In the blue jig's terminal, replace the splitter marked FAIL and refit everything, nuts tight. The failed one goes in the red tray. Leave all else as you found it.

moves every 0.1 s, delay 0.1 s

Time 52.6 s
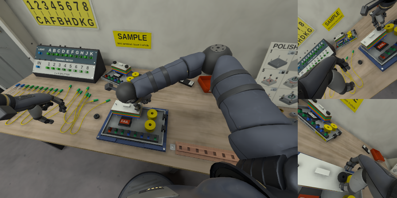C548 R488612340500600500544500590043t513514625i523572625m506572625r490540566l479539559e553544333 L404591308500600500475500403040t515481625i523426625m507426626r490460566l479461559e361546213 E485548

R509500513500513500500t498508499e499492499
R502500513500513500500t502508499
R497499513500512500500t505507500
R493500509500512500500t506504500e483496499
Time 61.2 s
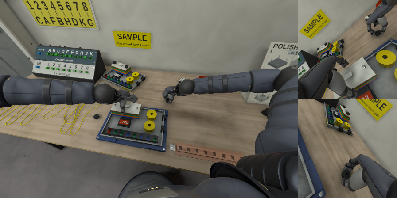C548 R529631364500600500465500594022t515528624i524565626m506565625r490543556l478542550e606550313 L467616339500600500483500401082t515502625i523404626m506405626r490460566l479461559e393538284 E485548

L500515499
L500510500
hold
hold
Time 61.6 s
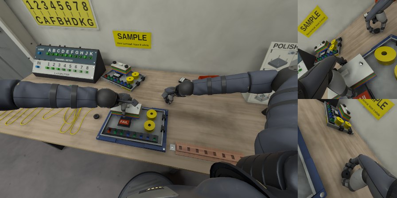C548 R529632364500600500465500594022t515528624i524565626m506565625r490543556l478542550e606550313 L467621339500600500483500401082t515502625i523404626m506405626r490460566l479461559e394541285 E485548

hold
R500500500t500508498i499495499m500496499
R500501500t500501500i500499500m500499500
Rt500499500i500501500m500501500
Rt500498500i500503500m500503500
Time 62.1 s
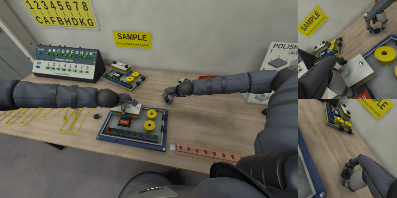C548 R529632364500600500465500594025t515526625i524566626m507566625r490543556l478542550e606550313 L467621339500600500483500401082t515502625i523404626m506405626r490460566l479461559e394541285 E485548

Rt500497500i500504500m500504500
Rt500494500i500508500m500507500r500499502l500499501
Ri500506500r500498504l500499503
Rl500498506
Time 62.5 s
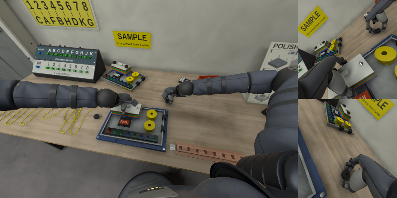C548 R529632364500600500465500594037t515521625i524573626m507573625r490542557l478541552e606550313 L467620339500600500483500401082t515502625i523404626m506405626r490460566l479461559e394541285 E485548

Rt500499500r500499506
R500495500i499500500r500499505l500499502 Lt500496500i500504500m500504500
R500486500r500500504l501500502 L498500499500499500500
R500476499500497500500r500500502 Lt500496500i500504500m500504500
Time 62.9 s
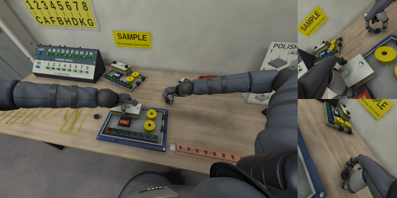C548 R529630364500600500465500594039t515520625i524574626m507574625r490540564l478539556e606549312 L466621339500600500483500401076t515499625i523407626m506408626r490460566l479461559e393541285 E485548

R501466498500493500500r500500502e510483489 Lt500496500i500504500m500504500
R502459496500489500500l500500502e513480485 Lt500496500i500504500m500505500
R504455491500487500500 Lt500496500i500504500m500505500
R508454486500486500500r500500501 Lt500496500i500504500m501505500
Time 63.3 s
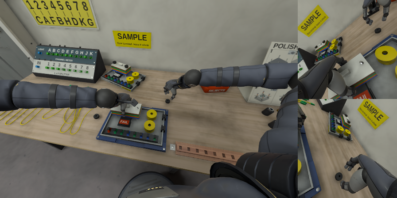C548 R530613362500600501451500587039t515520625i523574626m507574625r490540565l479539559e612542306 L466621339500600500484500401068t515495625i523412626m506412626r490460566l479461559e393541285 E485548

R512457480499485500500 Lt500501500i500504500m501500500
R514463474499486500500 Lt500498500i500501500m500501499
R516469471500487500500 Lt500490500i500503500m500504499r500500498l500499499
R515476473500489500500 Lt501483500i500506500m500508499r500500497l501500497
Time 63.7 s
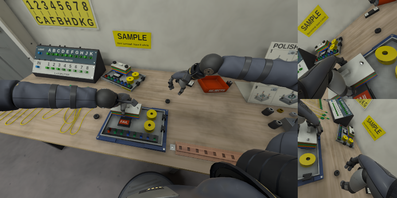C548 R536596352500600501434499575039t515520625i523574626m507574625r490540566l478539559e622544293 L466621339500600500484500401067t515495625i523413625m506413625r490460566l479461559e393541285 E485548

R512483479499492500500 Lt501482499i500508500m500509499
R507491487499495499500 Lt501482499i500509500m500510499r500500497l501499497
R503497495 Lr500500497l501500497
Ll500500498
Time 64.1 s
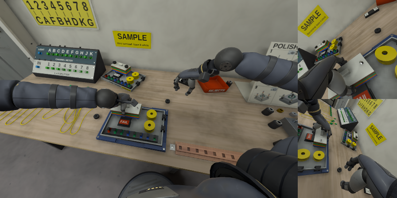C548 R539591346500600500428500570039t515520625i523574626m507574625r490540566l478539559e625546287 L466621339500600500484500401065t515493625i524413626m507413625r490460562l479460555e393541285 E485548

Lr500500497l500500498
hold
L500496500r500499497l500499498
L500490500
L500485500
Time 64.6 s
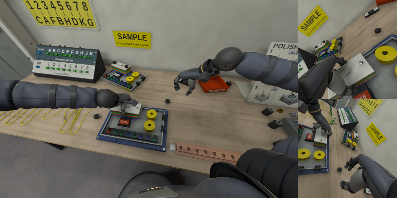C548 R539591346500600500428500570039t515520625i523574626m507574625r490540566l478539559e625546287 L466620339500600500484500401065t516493625i524413626m507413625r490459558l479460553e393540284 E485548

L500482499i499509500r500499498l500499499
L500481499e500485496
L500481500
L495480498r499499499l500499499
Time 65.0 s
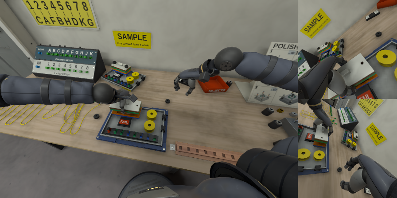C548 R539591346500600500428500570039t515520625i523574626m507574625r490540566l478539559e625546288 L466612339500600500484500401065t516494625i524414626m507413625r490458556l478459551e393534283 E485548

L484479492500501500500
L472480486
L460484480500502500500e467491462
L453487477500502500500e464494454
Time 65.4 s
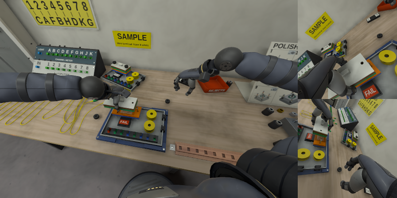C548 R539591346500600500428500570039t515520625i523574626m507574625r490540566l478539559e625546287 L457603334500600500482500402065t516494625i524414626m507414625r490458556l478458551e383530271 E485548

L452488476500502500500e464501449
L452488476499502500500e468504446
L452489477499502500500e472507444
R500499500 L452489477500502500500e476511442
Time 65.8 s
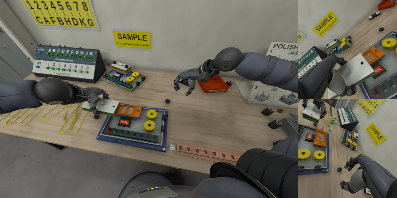C548 R539591346500600500428500570039t515520625i523574626m507574625r490540566l478539559e625546288 L436598324500600500479500402065t516494625i524414626m507414625r490458556l478458551e368532247 E485548

L451489476500502501500
L452488477
L454489478499502500500
L461491481
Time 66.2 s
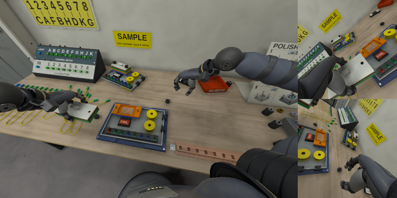C548 R539591346500600500428500570039t515520625i523574626m507574625r490540566l478539559e625546288 L416593314500600501477501403065t516494625i524414626m507414625r490458556l478458551e362541222 E485548

L471493486
L482495492500501501500
L493498497
hold
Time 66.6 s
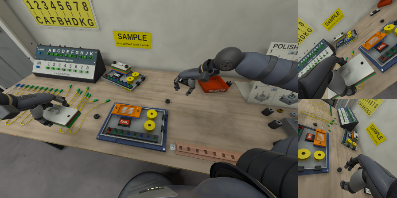C548 R539591346500600500428500570039t515520625i523574626m507574625r490540566l478539559e625546288 L405591308500600500475501403065t516494625i524414626m507414625r490458556l478458551e361546213 E485548

L500500500
hold
hold
R490502499500503500500t500493500i500507500m500507500
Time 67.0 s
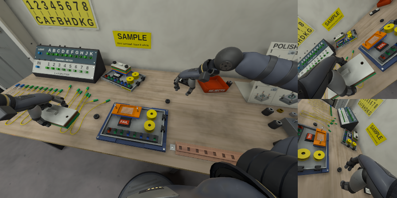C548 R539591346500600500428500570039t515520625i523574626m507574625r490540566l478539559e625546288 L404591308500600500475500403065t516494625i524414626m507414625r490458556l478458551e361546213 E485548

R478505498500507500500t500485500i500515500m500516500
R464508497500512500500t500480500i500520500m500520500e479478530
R454510496500515500500e469472540
R448511496500517500500i500507499e456472548
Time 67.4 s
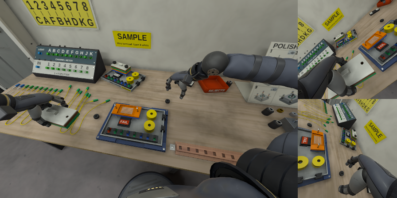C548 R525594345501600500440500580077t515501625i523594626m507593626r490540566l478539559e616538300 L404591308500600500475500403065t516494625i524414626m507414625r490458556l478458551e361546213 E485548

R446513495500518501500e445477550
R447513495501518501500e438481547
R447512496500518501500e431486542
R446511496500518501500e426492536
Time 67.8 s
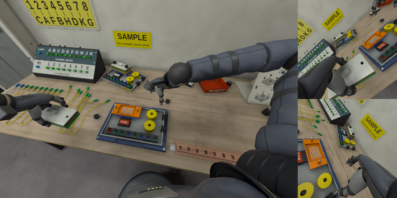C548 R502600342500600500464500593082t515498625i524595625m507595625r490540566l478539559e589529320 L404591308500600500475500403065t516494625i524414626m507414625r490458556l478458551e361546213 E485548

R446512495500518500500e424497529
R447512495500518500500e423501521
R448513495500517500500e426506514
R453520495500518500500e430513508
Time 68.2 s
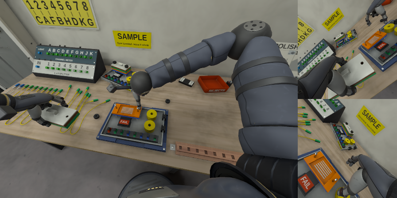C548 R478605340500600500490500599082t515498625i524595625m507595625r490540566l478539559e556530330 L404591308500600500475500403065t516494625i524414626m507414625r490458556l478458551e362546213 E485548

R461527496501518501500
R475531497501516501500
R489531499500513500500 L501499500
R497525500500507500500
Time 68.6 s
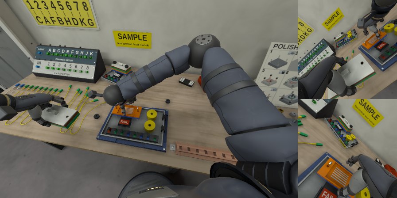C548 R467618339500600500515500599082t515498625i524595625m507595625r490540566l478539559e536539331 L405591308500600500475500403065t516494625i524414626m507414625r490458556l478458551e362546213 E485548

R500519500
R501515499
R501512499e497505500
R500507500 Lt502483499m499510499r500499500
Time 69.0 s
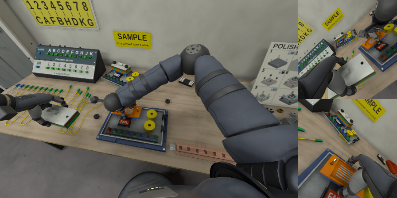C548 R466626339500600500516500599082t515498625i524595625m507595625r490540566l478539559e534544331 L404591308500600500475500403065t516494625i524414626m507414625r490458556l478458551e361546213 E485548

hold
hold
hold
hold
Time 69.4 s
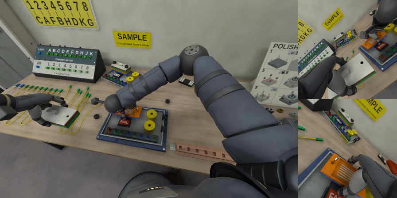C548 R466626339500600500516500599082t515498625i524595625m507595625r490540566l478539559e533544331 L404591308500600500475500403065t517494625i523414626m506414626r490457556l478458551e361546213 E485548

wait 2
Rt500504500i500494500m500495500 Lt499482499i500508500m500509499
hold
Rt500504500i500494500m500495500
Rt500504500i500494500m500495500
Rt500504500i500494500m500495500
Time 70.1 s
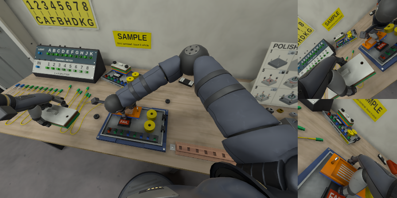C548 R466626339500600500516500599070t515503625i523588625m507589625r490540566l478539559e533544331 L404591308500600500475500403065t516494625i524414626m506414626r490457556l478458551e361546213 E485548

Rt500504500i500499500m500495500
Rt500499500i500499500m500499500
Rt500506500i500496500m500497499r500500499
Rt501514500i500492500m500494499r500500497l500500497
Rt501519499i499490500m500492499l501500497
Rr500500497
Rt501518499i499489500m499491499r500500497l501501498
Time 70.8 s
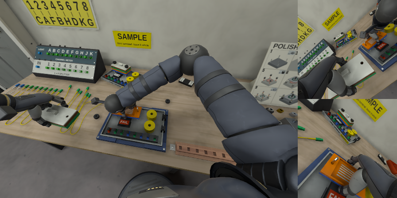C548 R466626339500600500516500599065t515506625i524586625m507586625r490540563l479539557e533544331 L404591308500600500475500403065t516494625i524414626m506414626r490457556l478458551e361546213 E485548

Rl501501498
Rr500500497l500500498
Rm500491499r500500497l500500498
hold
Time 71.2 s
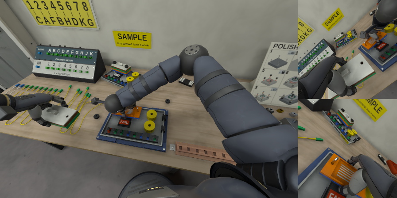C548 R466626339500600500516500599065t515506624i523586625m506586625r491540560l479540554e533544331 L404591308500600500475500403065t516494625i524414626m506414626r490457556l478458551e361546213 E485548

Rr500501497l500501498
hold
hold
Rt500518499r499501499l500501499
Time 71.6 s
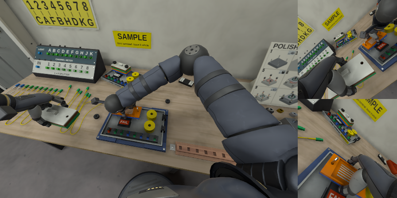C548 R466626339500600500516500599065t515506624i523586625m506586625r491541557l479541552e533544331 L404591308500600500475500403065t516494625i524414626m506414626r490457556l478458551e361546213 E485548

hold
hold
R500490499r500501499
R500480499
R500474499
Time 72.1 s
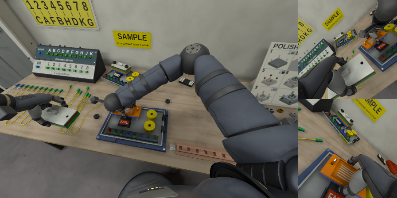C548 R466622339500600500516500599065t515506624i523586626m506586625r490542556l478542551e534542330 L404591308500600500475500403065t516494625i524414626m506414626r490457556l478458551e362546213 E485548

R501471499
R500471500e505481497
R502472502e507481497
R510476512e516486499
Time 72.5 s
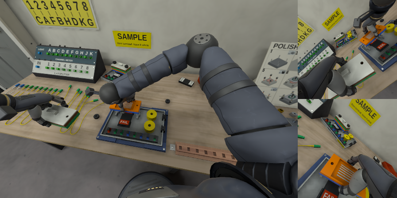C548 R467610339500600500516500599065t515506624i523586626m506586625r490543556l478542551e537534330 L404591308500600500475500403065t516494625i524414626m506414626r490457556l478458551e362546213 E485548

R519483524e526491501
R527491535e532496502
R532498542e536500502
R534500545e536503501
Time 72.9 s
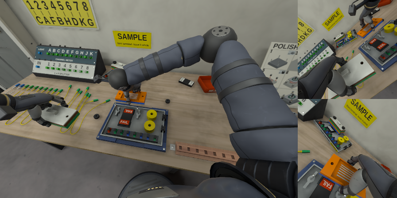C548 R477605353500600500516500599065t514506624i523585626m506586625r490543556l478542551e550532330 L404591308500600500475500403065t516494625i524414626m506414626r490457556l478458551e361546213 E485548

R533502544e532505500
R530513539e526509500
R526526533
R517539522
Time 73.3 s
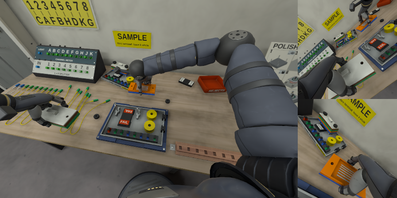C548 R490611371500600500516500599065t514506624i523585626m506586625r490543556l478542551e561536331 L404591308500600500475500403065t516494625i524414626m506414626r490457556l478458551e361546213 E485548

R509546512
R503543504e495522504
R501533501e493517503
R500521500e494512502
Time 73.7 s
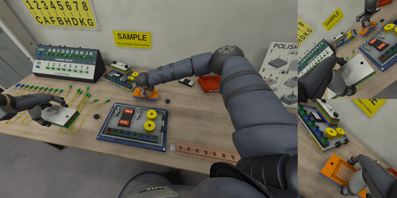C548 R492629374500600500516500599065t514506624i523585626m506586625r490543556l478542551e560547333 L404591308500600500475500403065t516494625i524414626m506414626r490457556l478458551e361546213 E485548

R500513499e496507501
R500506500
hold
R500499499
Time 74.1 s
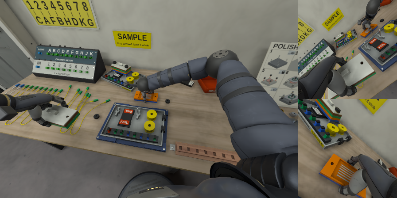C548 R492633374500600500516500599065t514506624i523585626m506586625r490543556l478542551e559549333 L404591308500600500475500403065t516494625i524414626m506414626r490457556l478458551e361546213 E485548

Rt502518499
Rt502515499i500492499m500493499
R500500500t500506500i500497500m500497500
R500501500t499500500i500501500m500501500
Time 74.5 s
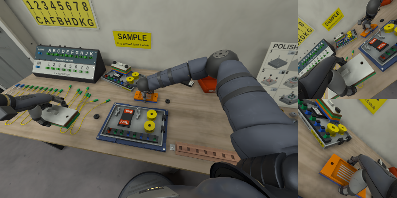C548 R492633374500600500516500599066t515505624i524586625m506586625r490543556l478542551e559549333 L404591308500600500475500403065t516494625i524414626m506414626r490457556l478458551e361546213 E485548

Rt499498500i500502500m500502500
Rt500497500i500503500m500504500
Rt500496500i500504500m500505500
Rt500493500i500509500m500511500r500498503l500500502
